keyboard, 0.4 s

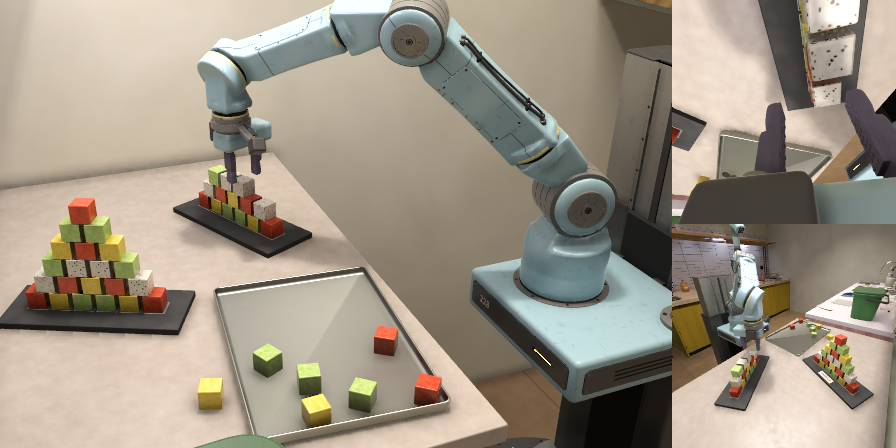R -183 534 1260, -1 100 0, 68 0 73, 46. Base. Camera 1543, 0 45 89, 100 0 0

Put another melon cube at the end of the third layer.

> d14 f4 s88
